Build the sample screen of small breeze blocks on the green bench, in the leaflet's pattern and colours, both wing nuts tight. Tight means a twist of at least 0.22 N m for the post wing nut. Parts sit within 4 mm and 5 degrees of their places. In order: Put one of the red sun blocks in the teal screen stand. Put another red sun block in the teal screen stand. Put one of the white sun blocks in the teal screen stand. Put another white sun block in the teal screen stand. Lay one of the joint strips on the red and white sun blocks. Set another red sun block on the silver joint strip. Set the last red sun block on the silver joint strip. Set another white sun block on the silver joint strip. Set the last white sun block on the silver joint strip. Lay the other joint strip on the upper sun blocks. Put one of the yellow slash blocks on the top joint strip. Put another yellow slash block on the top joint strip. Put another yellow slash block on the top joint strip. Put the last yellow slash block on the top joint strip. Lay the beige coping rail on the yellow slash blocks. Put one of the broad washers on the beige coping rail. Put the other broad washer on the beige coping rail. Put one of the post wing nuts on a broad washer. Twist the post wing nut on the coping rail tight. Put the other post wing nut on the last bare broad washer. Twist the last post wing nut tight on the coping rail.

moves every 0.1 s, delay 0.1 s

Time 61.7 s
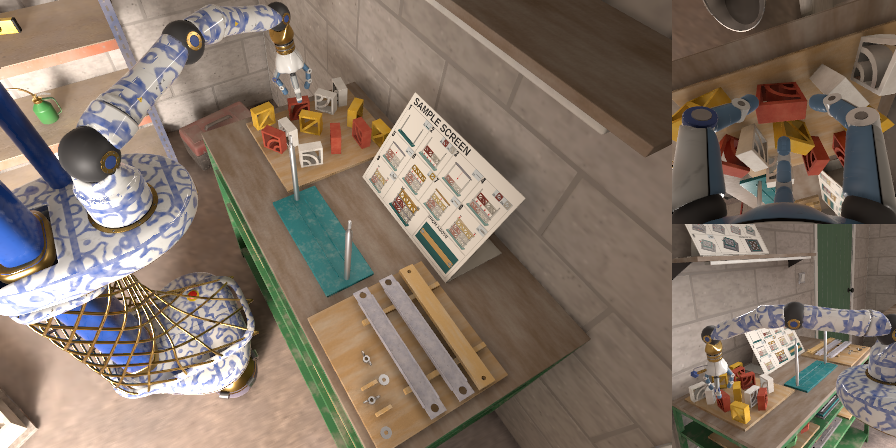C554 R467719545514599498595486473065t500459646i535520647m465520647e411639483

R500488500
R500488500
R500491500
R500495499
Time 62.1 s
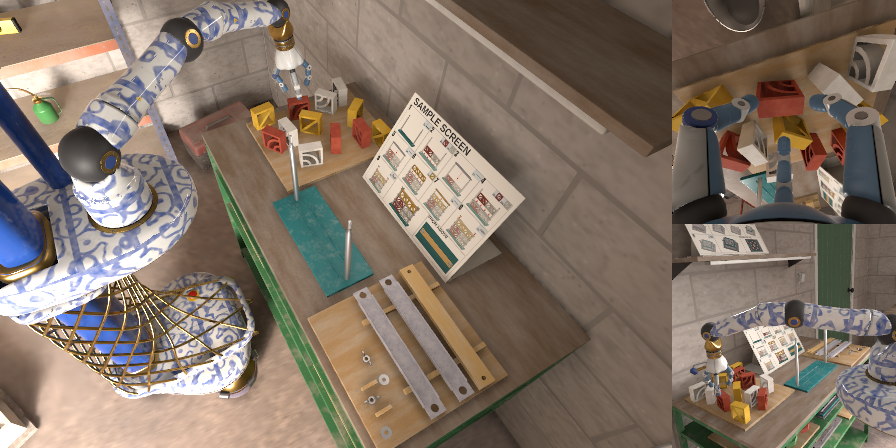C554 R467715545514599499595486473065t500459646i535520647m465520647e410637482

R500498499
hold
R500500500
B501501500
B504507500
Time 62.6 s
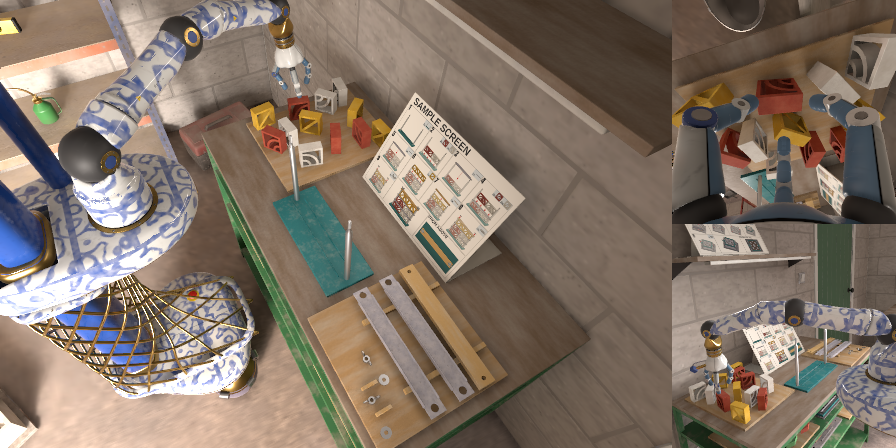C554 R467714545514599498595486473065t500459646i535520647m465520647e410636482

B511519500
B519531500
B525540500
B528546500
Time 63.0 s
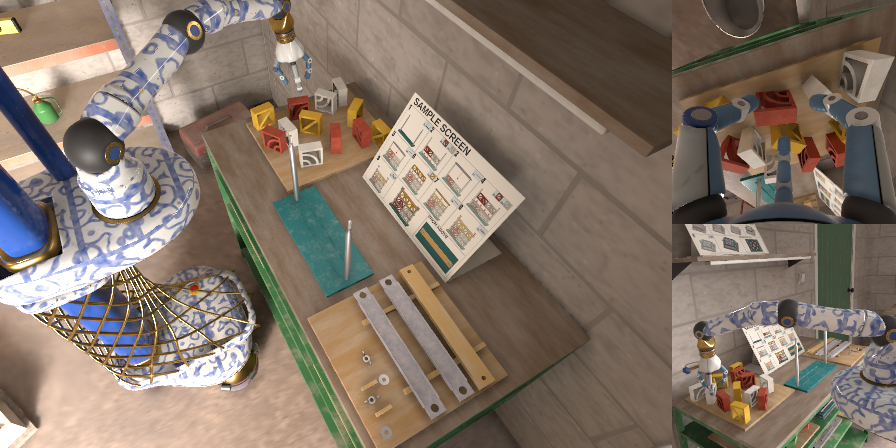C554 R467713554514599499595486473065t500459646i535520647m465520647e411636491

B528547500
B527544500
B523537500
B517528500
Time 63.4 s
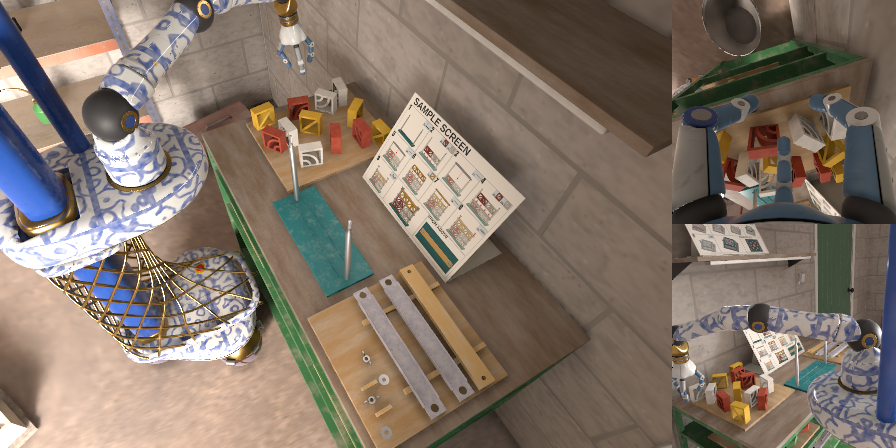C554 R468714578514599498595486473065t500459646i535520647m465520647e412636515

B509515500
hold
hold
hold
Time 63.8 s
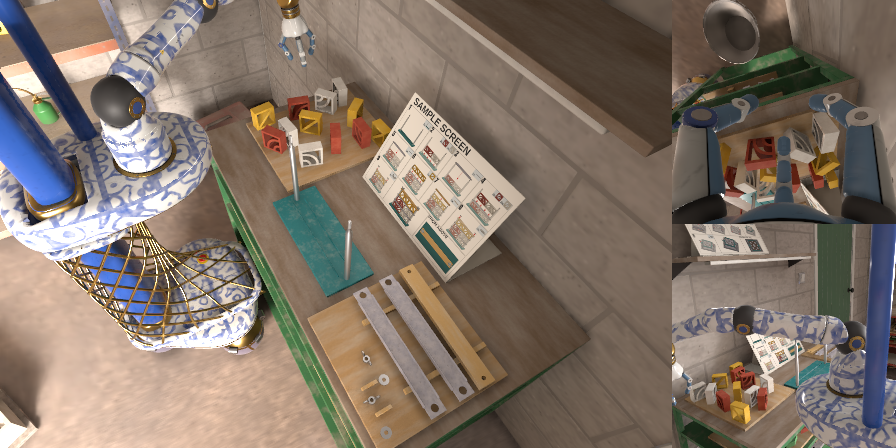C554 R469714587514599498595486473065t500459646i535520647m465520647e412636524

hold
hold
R501499498500499500500
R507499491499494500500t500494500i505503500m495503500
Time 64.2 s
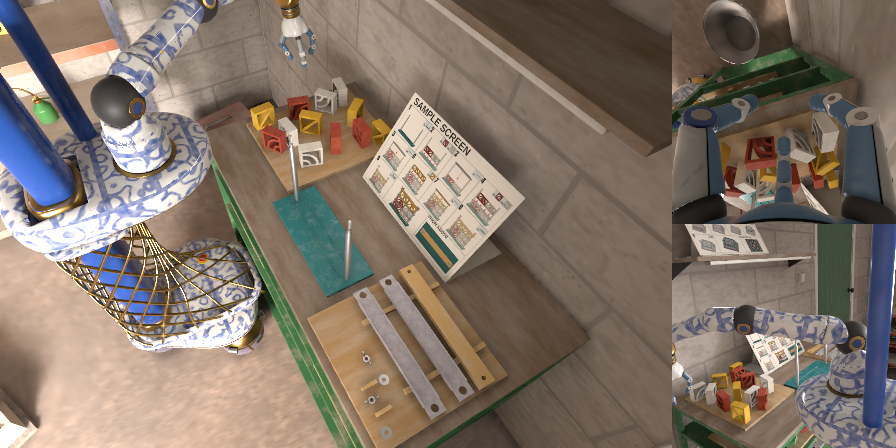C554 R469714587514599498595486473065t500459646i535520647m465520647e412636524

R514499481499487501500t500488500i510506500m490506500
R522497470498478501500t500485500i513508500m487508500
R530496461497471501500
R534496455497467502500
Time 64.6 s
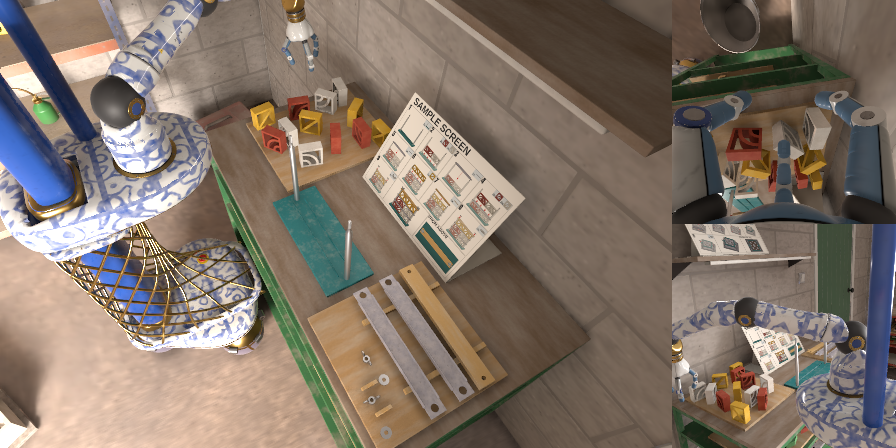C554 R475713579514599500599486492085t500448647i543525647m457525647e414629520

R536496452497465502500
R537496451497464502500
R537496451497464502500
R537496451497464502500
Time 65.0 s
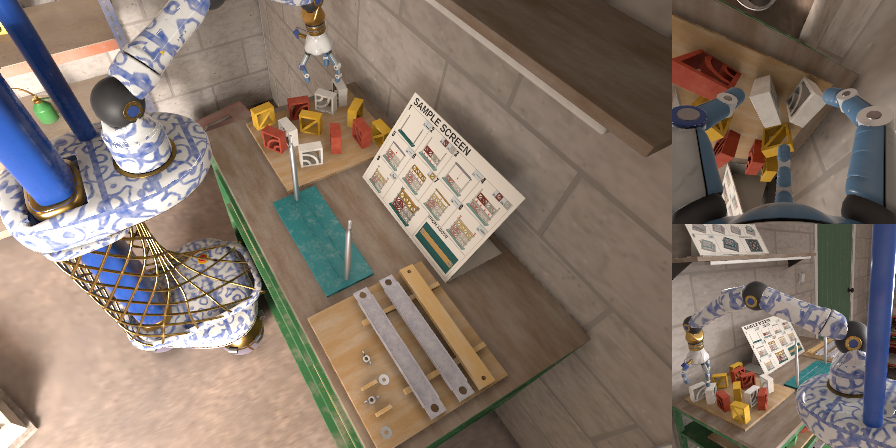C554 R491712558512599503589488544097t500443646i548529647m451528647e425620508

R537496451496464501500
R537496452496464501500
R537497452497464502500
R536497453497465502500
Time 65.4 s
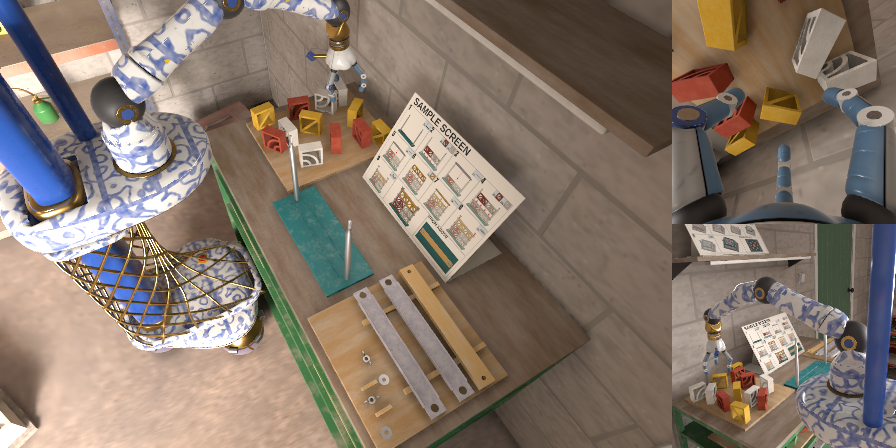C554 R507710537508600504552493585097t500443646i549529647m451528647e438619495

R534498455497467501500
R525506467498475501500
R516515479498484501500
R508517490499492500500
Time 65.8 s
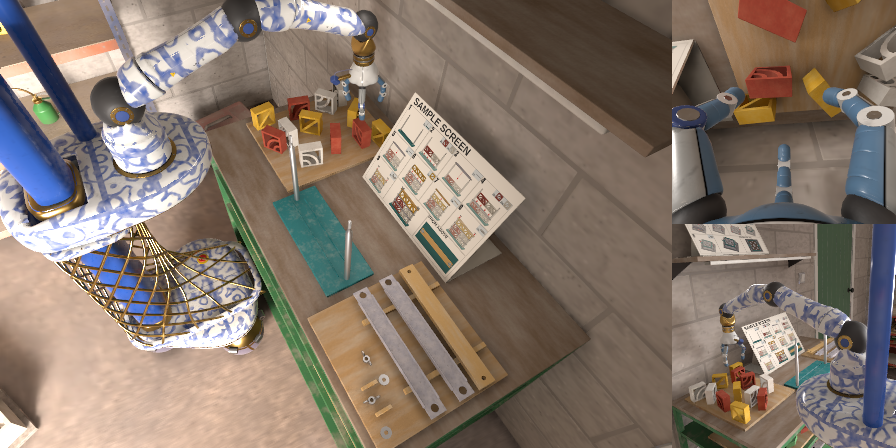C554 R521710519505600503507496600097t500443646i549529647m451528647e448626483

R502515497
R500509500
hold
R500500500
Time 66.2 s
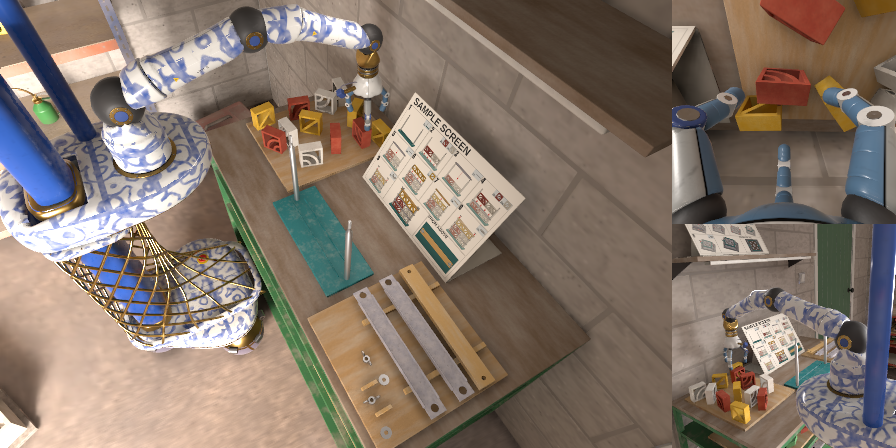C554 R524716516504600503500497600097t500443646i549529647m451528647e450630482

hold
hold
hold
hold
R502506501500502500500
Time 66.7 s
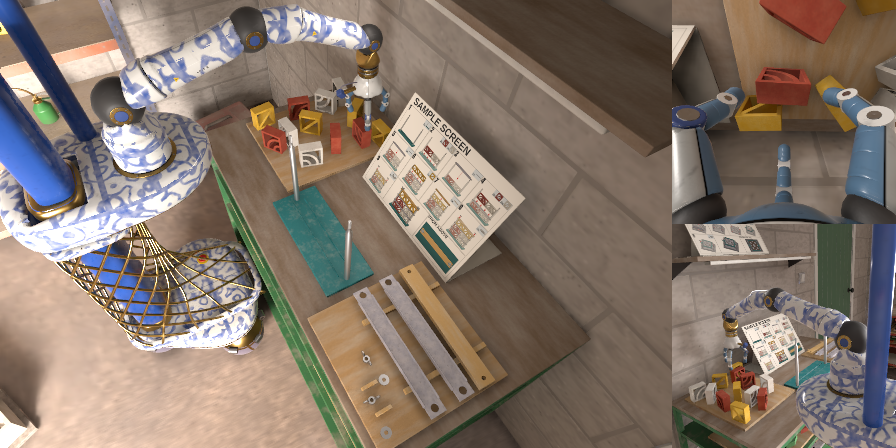C554 R524717516504600503501497600097t500443646i549529647m451528647e450630482

R504513501500504500500
R504515501500503500500
R502512501500502500500
R501511500
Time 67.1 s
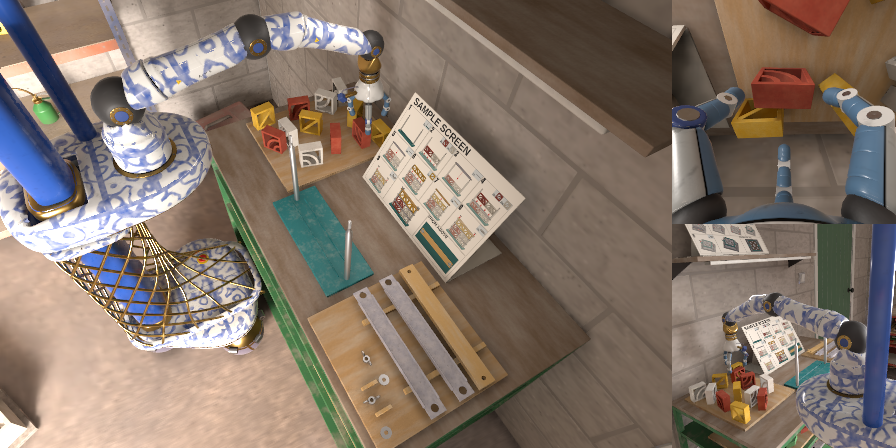C554 R525722517504600503505497600097t500443646i549529647m451528647e451635483

R501511500500501499500
R500510500
R500507500
R500504500
